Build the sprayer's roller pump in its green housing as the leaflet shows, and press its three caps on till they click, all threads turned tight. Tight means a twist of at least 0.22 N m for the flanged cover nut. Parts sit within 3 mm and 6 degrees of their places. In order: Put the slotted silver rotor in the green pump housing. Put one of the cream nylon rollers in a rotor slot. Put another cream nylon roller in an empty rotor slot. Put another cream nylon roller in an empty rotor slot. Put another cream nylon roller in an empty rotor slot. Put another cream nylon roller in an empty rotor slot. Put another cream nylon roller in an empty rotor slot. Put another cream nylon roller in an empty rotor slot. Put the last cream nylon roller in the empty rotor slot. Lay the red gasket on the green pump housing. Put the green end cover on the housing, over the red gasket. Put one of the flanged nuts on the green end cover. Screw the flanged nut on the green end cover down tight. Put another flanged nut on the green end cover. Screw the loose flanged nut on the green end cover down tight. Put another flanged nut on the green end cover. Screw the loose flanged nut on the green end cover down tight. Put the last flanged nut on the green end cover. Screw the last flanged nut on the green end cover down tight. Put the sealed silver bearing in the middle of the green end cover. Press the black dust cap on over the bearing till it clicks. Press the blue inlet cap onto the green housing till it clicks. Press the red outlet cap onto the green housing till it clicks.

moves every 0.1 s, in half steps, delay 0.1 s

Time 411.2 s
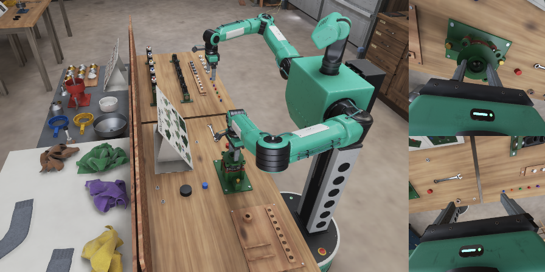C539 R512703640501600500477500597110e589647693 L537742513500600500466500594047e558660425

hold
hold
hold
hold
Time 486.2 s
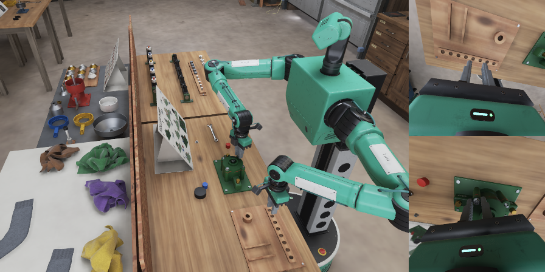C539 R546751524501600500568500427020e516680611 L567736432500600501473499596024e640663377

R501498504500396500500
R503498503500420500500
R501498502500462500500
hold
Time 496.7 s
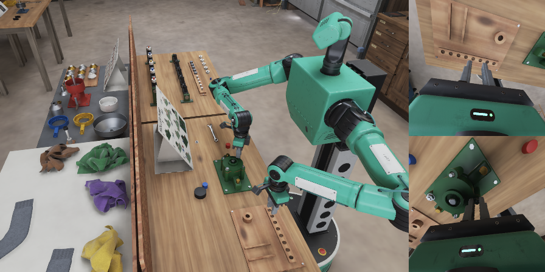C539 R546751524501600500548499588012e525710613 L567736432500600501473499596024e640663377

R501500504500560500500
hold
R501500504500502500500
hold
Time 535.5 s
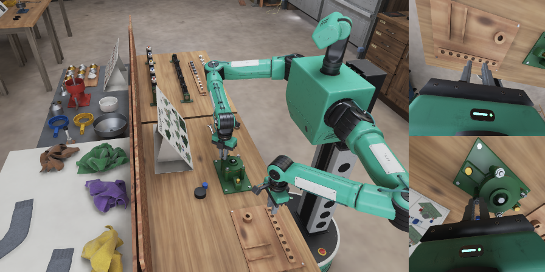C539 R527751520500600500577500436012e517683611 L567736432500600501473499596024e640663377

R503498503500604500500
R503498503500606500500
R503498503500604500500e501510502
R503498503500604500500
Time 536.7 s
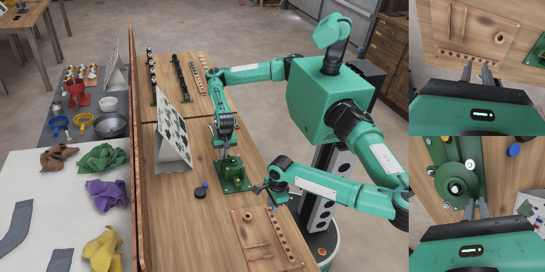C539 R527751520501600501400501497012e519694612 L567736432500600501473499596024e641663377

R501498502498604501500
R501498502498604501500
R501498502500604500500
R501498502500604500500e506520498
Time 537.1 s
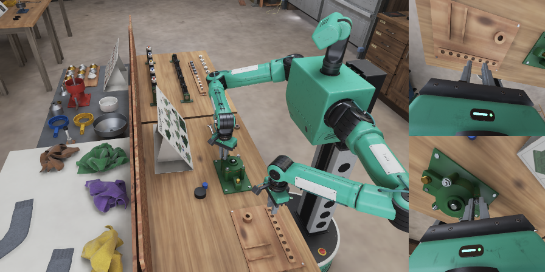C539 R527751520501600501436500577012e520699612 L567736432500600501473499596024e641663377

R501498502498604501500
R501498502498604501500
R500498503500604500500
R500498503500604500500e509524498
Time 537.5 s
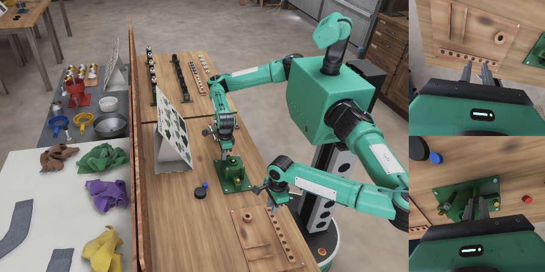C539 R527752520501600500511499599012e522705612 L567736432500600501473499596024e640663377

R500498503500606500500
R500498503500606500500
R500498503500604500500e510526497
R500498503500580500500
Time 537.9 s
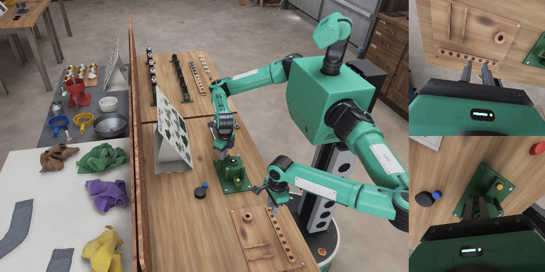C539 R527752520501600500573499568012e524711612 L567736432500600501473499596024e640663377

R501498504501538502500
hold
hold
R501498504500498500510
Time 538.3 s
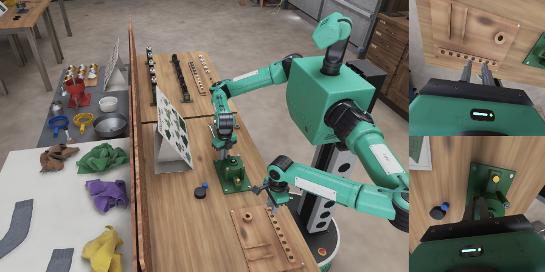C539 R527752520501600500584499555012e525712611 L567736432500600501473499596024e640663377

R501498504500498500508
hold
hold
R501500502500492500500
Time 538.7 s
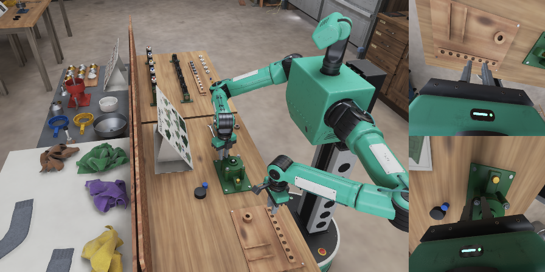C539 R527751520501600500583499555020e525712612 L567736432500600501473499596024e640663377

R501500502500456500500
R501498502498416501500
R501498502498398501500e487468503
R503498503500396500500
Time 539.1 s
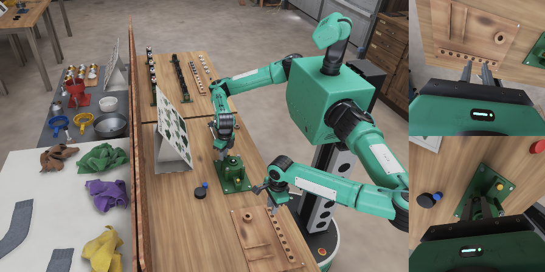C539 R527752520501600500543500590020e523707612 L567736432500600501473499596024e640663377

R503498503500396500500
R501498502500396500500
R501498502500396500500e490472500
R501498502500396500500
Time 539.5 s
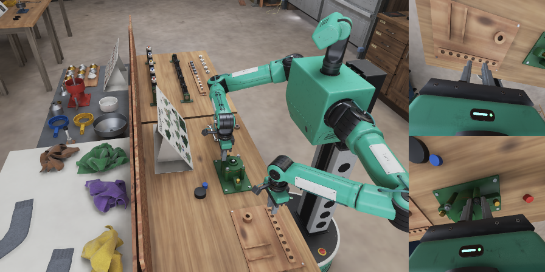C539 R527752520501600500465500594020e521702612 L567736432500600501473499596024e640663377

R501498504500396500500
R503498503500396500500
R501498502500396500500
R501498502500396500500e492472496
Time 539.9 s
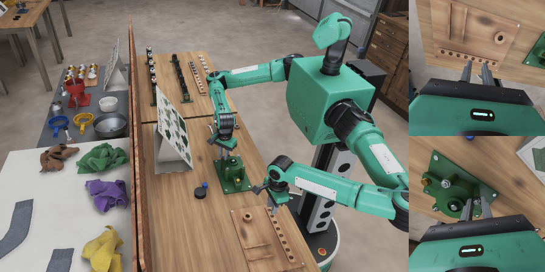C539 R527752520501600500408500540020e520697613 L567736432500600501473499596024e640663377

R501498502500396500500
R501498502500396500500
R503498503500396500500
R503498503500394500500
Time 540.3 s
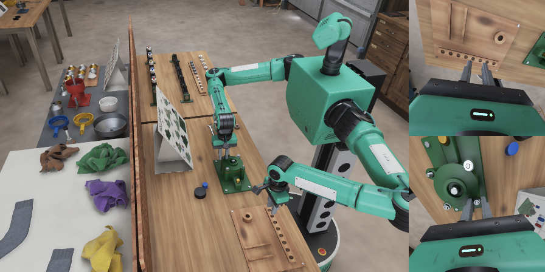C539 R527752520501600500408501461020e518692612 L567736432500600501473499596024e640663377

R501498502500394500500
R501498502500396500500e495478497
R501498502500398500500
R501498502499396498500
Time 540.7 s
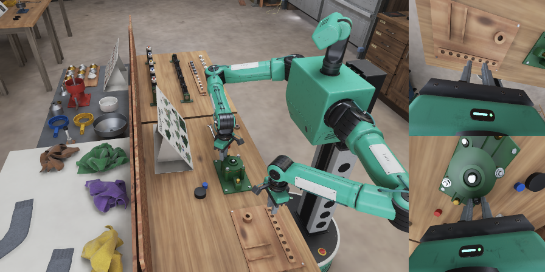C539 R527752520500600501464501407020e517687612 L567736432500600501473499596024e640663377

R503498503499396498500
R503498503498396501500e497482497
R501498502498396501500
R501498502500396500500
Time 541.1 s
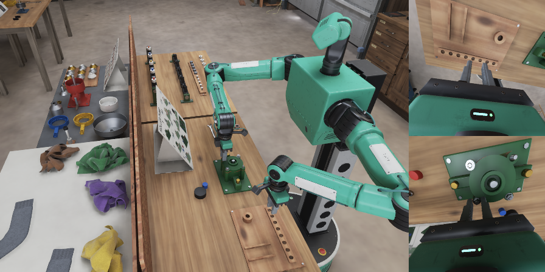C539 R527752520501600500543500410020e517684611 L567736432500600501473499596024e640663377

R501498502500396500500
R501498502500402500500
R501498504500440500500
R501498504500480500500
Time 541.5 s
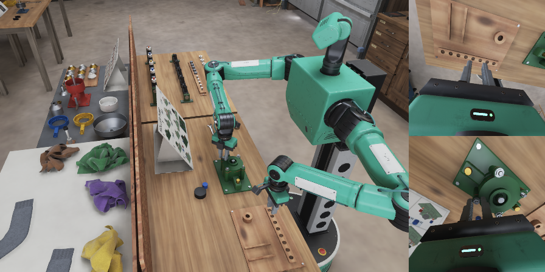C539 R527752520501600501589500455020e516682611 L567736432500600501473499596024e640663377

hold
hold
R501498502500502500480
hold
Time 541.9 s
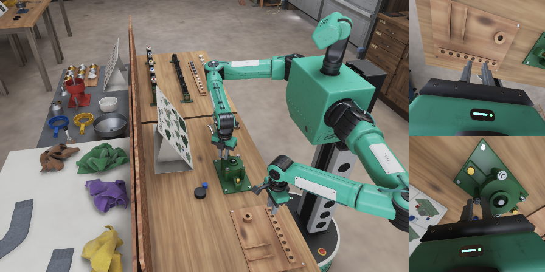C539 R527751520501600501589500455012e516682611 L567736432500600501473499596024e640663377

hold
hold
R501500502498506501500
R501500502498542501500e500500500
R501500502500580500500
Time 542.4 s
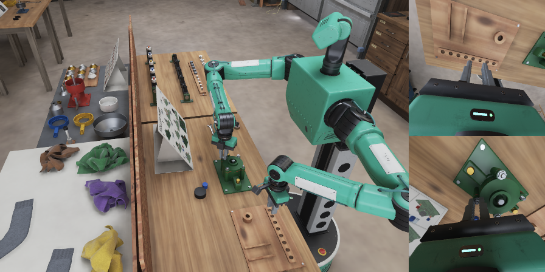C539 R527751520501600500586500450012e516682611 L567736432500600501473499596024e640663377

R501500502500596500500
R501500502500600500500
R501500502500600500500
R501500502498600501500e501510502
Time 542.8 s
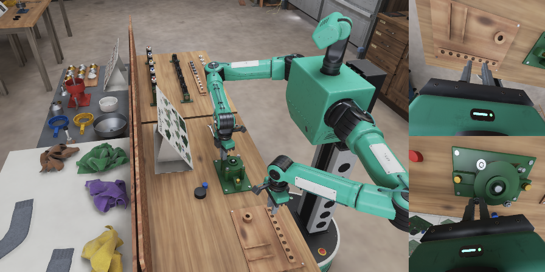C539 R527752520501600501530500405012e517685612 L567736432500600501473499596024e640663377

R501500502498600501500
R501500502500600500500
R501500502500600500500
R501500502500600500500
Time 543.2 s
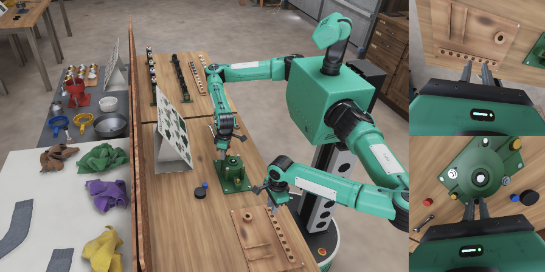C539 R527752520501600500455500411012e517689612 L567736432500600501473499596024e640663377

R501500502500600500500
R501500502500600500500e503514497
R501500502500598500500
R501500502500598500500
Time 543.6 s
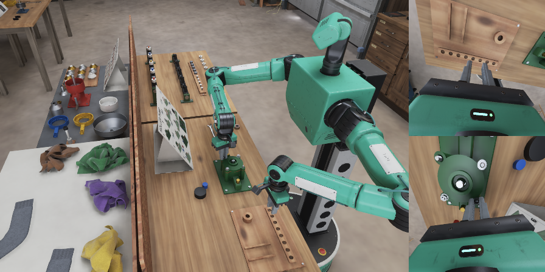C539 R527752520501600500406501467012e518692612 L567736432500600501473499596024e640663377

R501500502500600500500
R501500502500600500500
R501500502500600500500e504518499
R501500502500600500500
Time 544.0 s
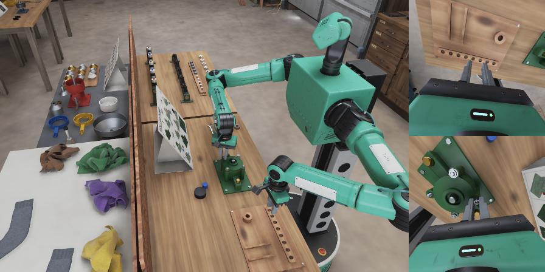C539 R527752520501600501409500542012e520697612 L567736432500600501473499596024e640663377

R501500502500600500500
R501500502500600500500
R501500502500600500500e507520499
R501500502498600501500
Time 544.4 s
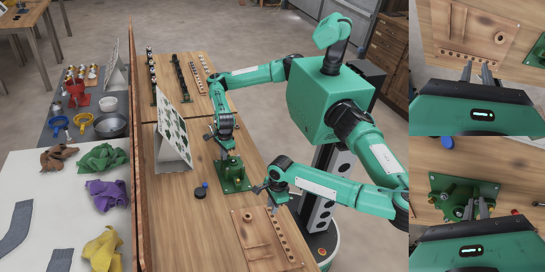C539 R527752520501600501464500593012e521702612 L567736432500600501473499596024e640663377

R500500503498600501500
R500500503500598500500
R500500503500600500500e507522496
R500500503500594500500
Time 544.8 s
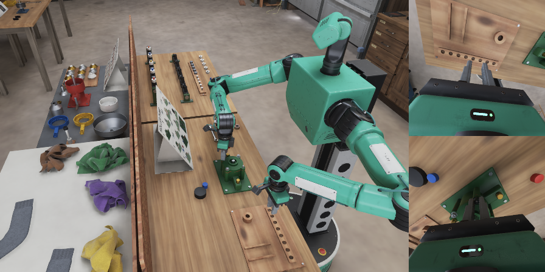C539 R527752520501600500539499592012e523707612 L567736432500600501473499596024e640663377

R501500502500558500500
R503500503498522501500
hold
hold
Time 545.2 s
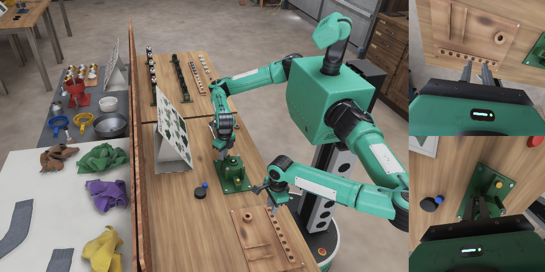C539 R527752520501600500568500573013e524709612 L567736432500600501473499596024e640663377

R501500502500502500511
hold
hold
hold
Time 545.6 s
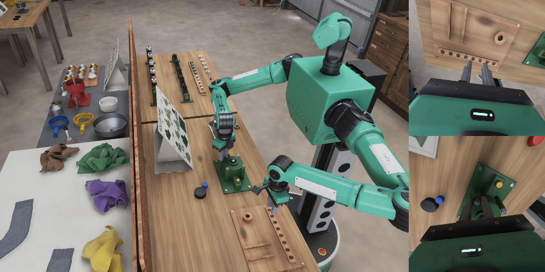C539 R527752520501600500569500573024e524709612 L567736432500600501473499596024e640663377

hold
hold
R503482503
R504468507500496500500
R505462532500472500500
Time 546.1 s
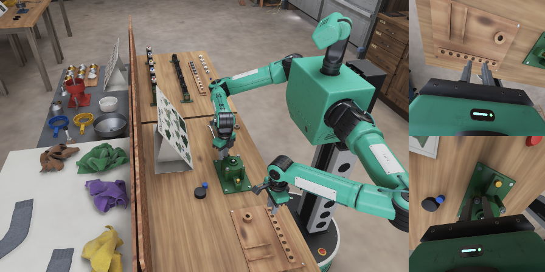C539 R527748520501600500568500574024e523708612 L567736432500600501473499596024e640663377

R511464561500448500500
R515480584500436500500
R518500594500434500500
R516512595503434500500
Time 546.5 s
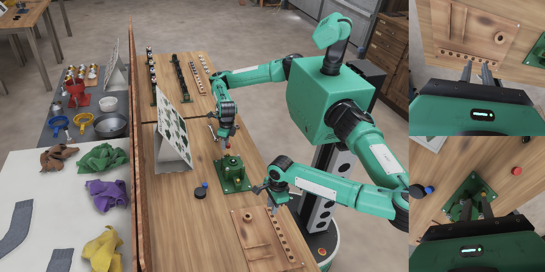C539 R530744537500600500529500596024e525703629 L567736432500600501473499596024e640663377

R516518595503432500500
R517522593500432500500e538478596
R516522595500432500500
R516520595502432499500
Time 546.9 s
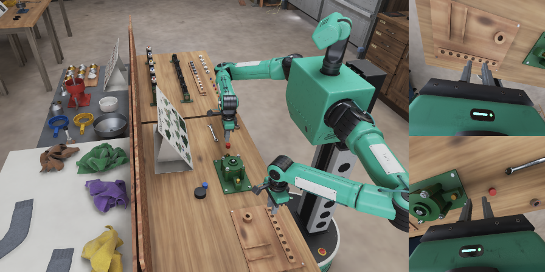C539 R533749558500600500477500597024e534699650 L567736432500600501473499596024e641663377

R518522594502434499500
R515522594502434499500
R515520594503432500500
R518520594501432502500
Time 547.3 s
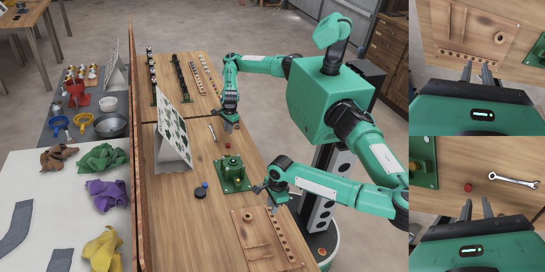C539 R536754578500600501431499573024e548693670 L567736432500600501473499596024e641663377

R518522594500432500500
R517522593500432500500
R517520593502432499500
R517520593502432499500
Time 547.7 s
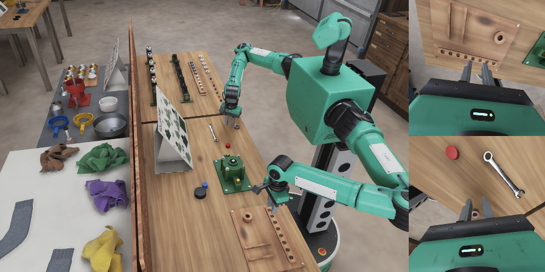C539 R540759599500600500404500529024e567684686 L567736432500600501473499596024e640663377

R517522593500432500500
R517522593500432500500
R518520594501432502500
R517520593501432502500
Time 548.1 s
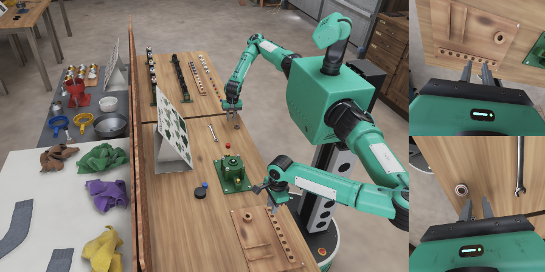C539 R543764620500600500403500477024e586674695 L567736432500600501473499596024e640663377

R517520590502434499500
R514516577502444499500
R512512558500458500500
R505506532500476500500
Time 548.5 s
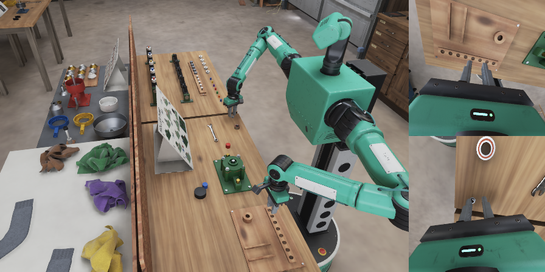C539 R546768638500600500422500437024e598666697 L567736432500600500473500596024e640663377

R503500510
hold
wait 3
R502500499
R502500496
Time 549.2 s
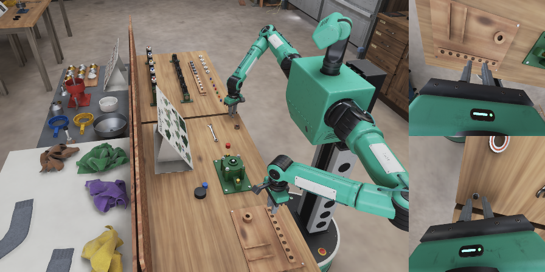C539 R546768638500600500423500436024e599665698 L567736432500600500473500596024e640663377

hold
hold
hold
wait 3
R506506501
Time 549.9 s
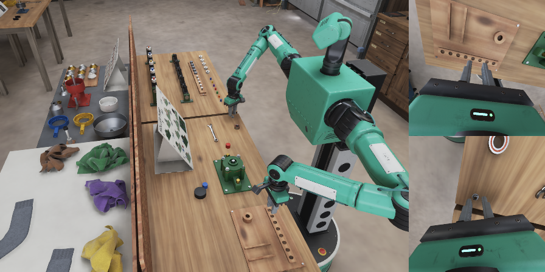C539 R546769637500600500423500436024e599666697 L567736432500600500473500596024e640663377

R510512500
R509516498498502501500
R504516499
R501510502
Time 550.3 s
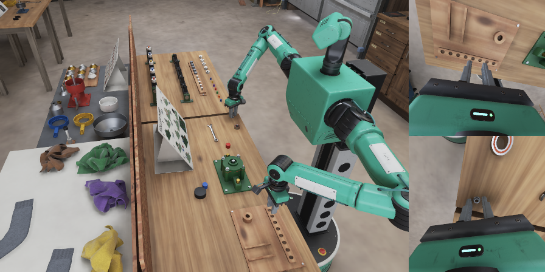C539 R548772637500600499422500437024e598666697 L567736432500600500473500596024e640663377

hold
hold
hold
R502498499500500500476
hold
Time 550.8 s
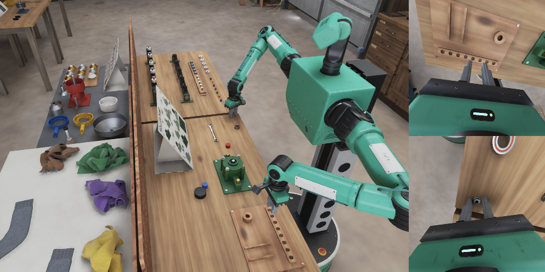C539 R548772637500600499422500437020e597666697 L567736432500600500473500596024e640663377

hold
hold
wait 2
R503488500
R503476495500496500500
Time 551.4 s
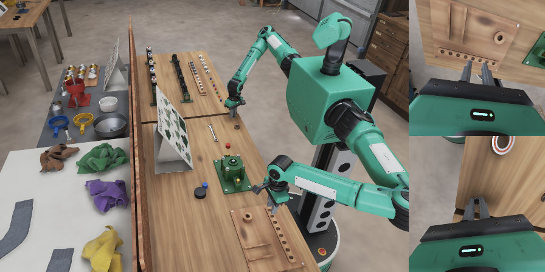C539 R548772637500600499422500437012e598666697 L567736432500600500473500596024e640663377

R503466469501484502500
R503464438503472500500
R502470421502464499500
R501476416499464498500
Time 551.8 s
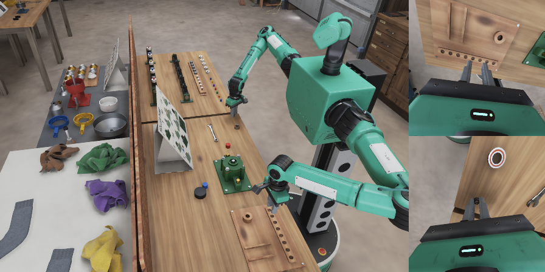C539 R548765628500600500433500426012e593670696 L567736432500600500473500596024e640663377

R502478415500464500500
R504478414500464500500e423544473
R504478414500462500500e419540468
R502478415500462500500e416538461
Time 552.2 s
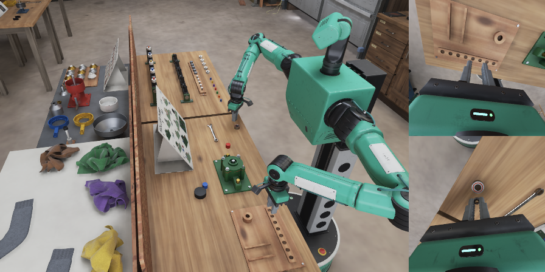C539 R548760609500600500457500410012e577679691 L567736432500600500473500596024e640663377

R504480414500464500500
R504478414499464498500
R502478415497464500500
R504478417498464501500
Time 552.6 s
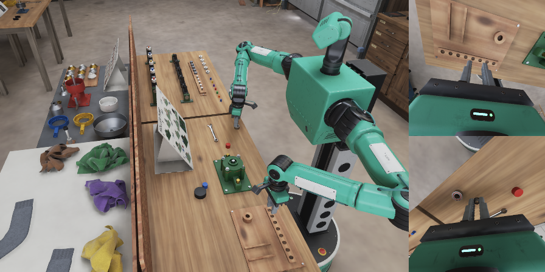C539 R548756590500600500484500401012e558688679 L567736432500600500473500596024e640663377

R504478414500464500500
R504478414500464500500
R502478415500464500500
R504478417500462500500e428508406
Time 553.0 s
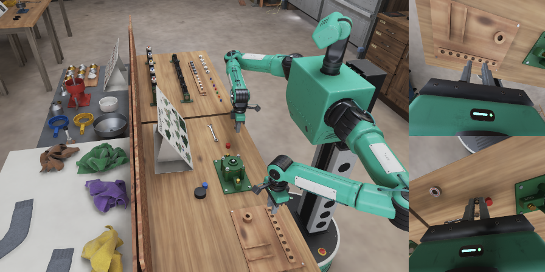C539 R549751571500600500513500401012e540694660 L567736432500600500473500596024e640663377

R504478417500462500500e434502407
R502478415498464501500
R502478415497464500500
R504478417499464498500
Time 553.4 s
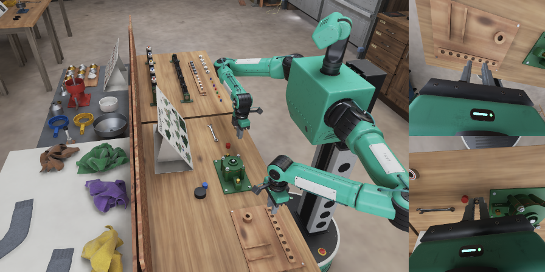C539 R549747551500600500541500409012e527694639 L567736432500600500473500596024e640663377

R504480417500464500500
R502484415498464501500
R504490414498464501500
R504492417500464500500
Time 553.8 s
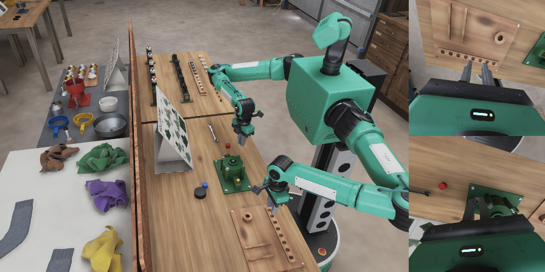C539 R549743532500600500565500424012e519693617 L567736432500600501473499596024e640663377

R504496417500462500500
R504500417497462500500
R502508421497464500500
R502516433498468501500
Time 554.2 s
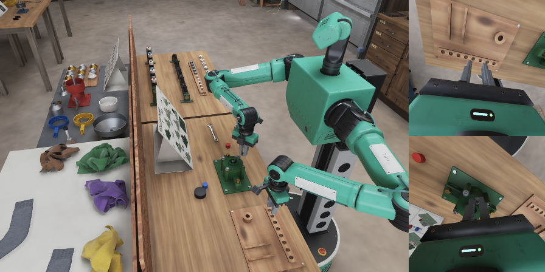C539 R550743513501600500584500446012e517692598 L567736432500600501473499596024e640663377

R502518462498482501500
R502514490
hold
R501500504500500500500
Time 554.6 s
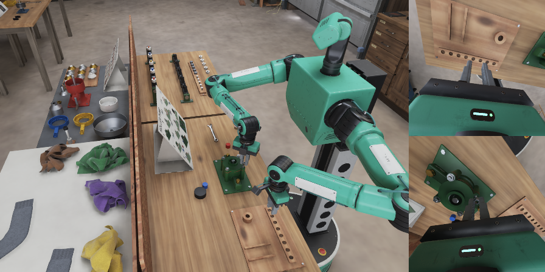C539 R550747505500600500590500456012e518694593 L567736432500600501473499596024e640663377

hold
hold
hold
hold
